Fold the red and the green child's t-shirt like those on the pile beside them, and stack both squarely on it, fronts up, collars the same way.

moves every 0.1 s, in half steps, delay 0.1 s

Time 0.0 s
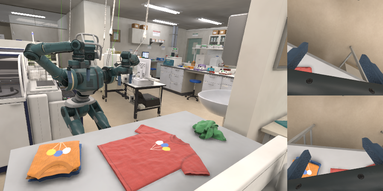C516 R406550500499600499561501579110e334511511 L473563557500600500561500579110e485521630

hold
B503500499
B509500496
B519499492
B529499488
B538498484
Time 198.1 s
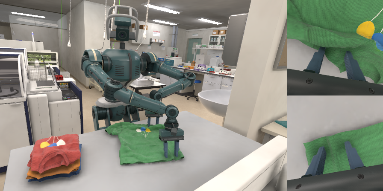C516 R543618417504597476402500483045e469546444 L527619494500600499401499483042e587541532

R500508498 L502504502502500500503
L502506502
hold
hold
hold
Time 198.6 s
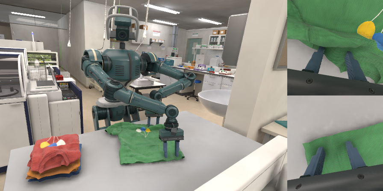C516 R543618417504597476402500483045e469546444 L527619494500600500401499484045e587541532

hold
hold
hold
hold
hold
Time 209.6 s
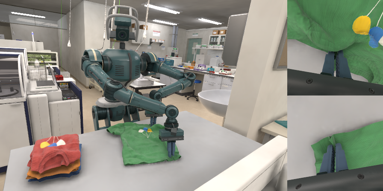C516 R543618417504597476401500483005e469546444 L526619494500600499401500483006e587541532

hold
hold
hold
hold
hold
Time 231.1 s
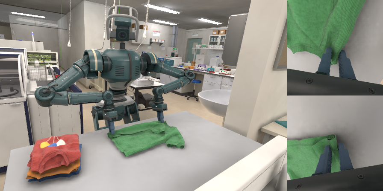C516 R465616458515596476448528580016e387559443 L542616509515596477447528580017e594542560

R494498510508500506504 L494498510507500505504
R494496510508500506500 L494496510509500504500
R494494510509500504504 L494494510510500506506
R495492507509500504500 L495492507508500506500
R497492505507500505500 L497490505507500505500
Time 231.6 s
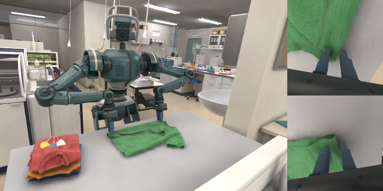C516 R463614461510598485447518582023e387558442 L540615511510598485446518582023e594540560

R498490502505500505500 L498490502507500503500
R498490500505498503500 L498490500505500503500
R498488500505498503500 L498488500505500503500
R498486502505500503503 L500486502505500503503
R500484502505500503500 L500486500505500503500
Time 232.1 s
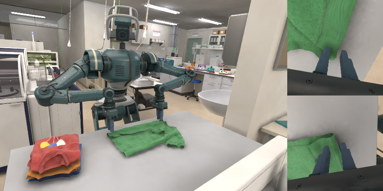C516 R463611461507599489446513583026e388557441 L540612512508599489446513583024e595538560

R500484500505500503500 L500484500505500503500
R500482500505500503500 L500482500505500503500
R500484500503500503500 L500484500503500503500
L498490502
R500498500
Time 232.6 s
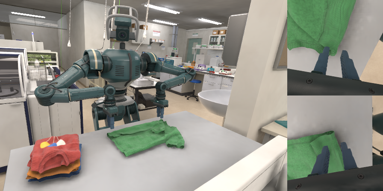C516 R463608461505600492445509583026e390556440 L540608512505600492446509583026e595536560

L500500500
hold
hold
R505496495 L504496489502500500500
R510490488502500500503 L507490476502500500503
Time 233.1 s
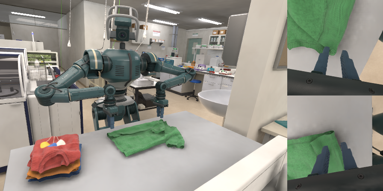C516 R463607461505600492445509583026e390556440 L540608511505600493446509583026e595536559

R515486476502500502500 L512482460
R518484469500500502503 L514480452500500502503
R523482464500500502500 L517478441502500502500e500480463
R528482461 L520478432502500502503e496482456
R529484457502500500500 L521480428502500502500e494484454
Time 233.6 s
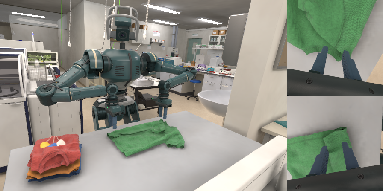C516 R468603453504600494445507583030e394555437 L544602497504600494446507584034e595532551

R529488457502500500503 L521484430
R527492457502500502500 L521488428500500502500
R529494457 L521492430502500502504
R529496457 L521496430
R529500457502502502500 L521498430
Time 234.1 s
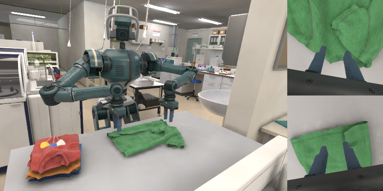C516 R476601441503600496445505584033e400554434 L549600478503600496445505584038e592530539

R529504457 L521504430500500502500
R529508457 L521508430502500502500
R529512457500500500500 L521512432502500502500
R529516455502500502500e529498491 L521516432502500502500
R529522457e531500493 L523522431502500502500
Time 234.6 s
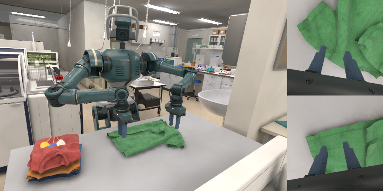C516 R483603430501600498446502584033e408554432 L555602459501600499445502584038e586532526

R529526457502500502500e532502495 L522526434
R526526461 L521526438500500502500
R523524464 L519524447500500502500
R519520473500500500500 L514520460
R512514481 L508516474500500500500
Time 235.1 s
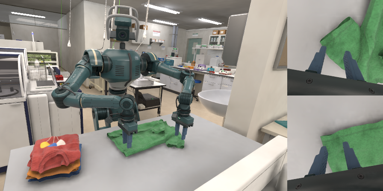C516 R490610420500600500446500584033e416555431 L560609444500600501445499584038e578536515

R506506490 L505508487
R502502498500500500500
L500500500
hold
R500502500 L500502500
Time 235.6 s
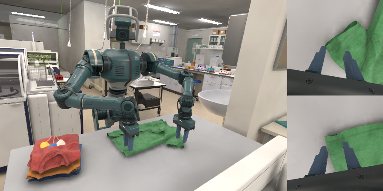C516 R490611419500600500446500584033e417555431 L561610442500600501445499584038e576537513

R500510500 L500510502
R500518502 L498520502
R500520502 L498524502
R500520502 L497524503498500498500
R500520502 L497526505
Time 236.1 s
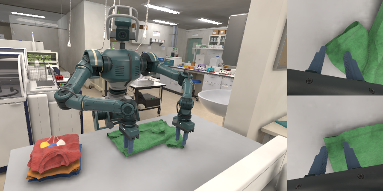C516 R491615419500600500446500584033e417557432 L560614443500600500445500584038e576539513

R500520502 L499524504
L500514502
R500504500
hold
hold
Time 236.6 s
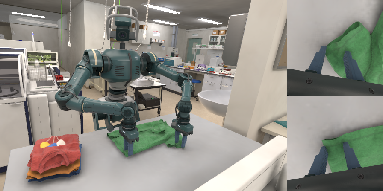C516 R491617419500600500446500584033e417558432 L560618443500600500445501584038e576541514

L500502500
R500504500 L500504500
R500506500 L500506500
R500508500 L500508500
R502508500 L500508500
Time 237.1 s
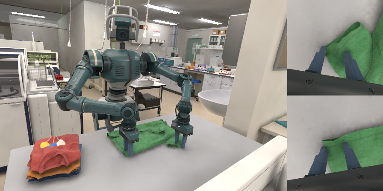C516 R491619419500600500446500584033e417558433 L560619443500600500445501584038e575541514

R500508500 L500508500
R500506500
R500508500 L500506500
R500508500500500500495 L498508500500500500492
R498508502 L498508502
